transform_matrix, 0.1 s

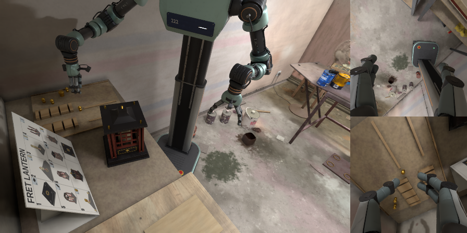R 405 -470 1030, 3 3 -100, 88 47 4, 36, tips 0 -27 145, 12 26 147, -12 26 146. L 270 285 1055, 0 0 -100, 0 -100 0, 126, tips 0 75 145, 12 -74 147, -12 -74 147. Base. Camera 1045 262 1669, -71 -21 -67, -37 92 11
right matrix: -0.471 0.882 0.033 0.405 0.882 0.470 0.027 -0.470 0.008 0.041 -0.999 1.030; gripper: 0.036; thumb: 0.000 -0.027 0.145; index: 0.012 0.026 0.147; middle: -0.012 0.026 0.146
left matrix: 1.000 -0.002 -0.002 0.270 -0.002 -1.000 0.001 0.285 -0.002 -0.001 -1.000 1.055; gripper: 0.126; thumb: 0.000 0.075 0.145; index: 0.012 -0.074 0.147; middle: -0.012 -0.074 0.147
base: 0.000 0.000 0.000

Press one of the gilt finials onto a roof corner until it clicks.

right matrix: -0.416 0.908 0.042 0.400 0.909 0.415 0.024 -0.491 0.004 0.048 -0.999 0.972; index: 0.012 0.027 0.146
left matrix: 1.000 -0.002 -0.002 0.270 -0.002 -1.000 0.001 0.286 -0.002 -0.001 -1.000 1.055
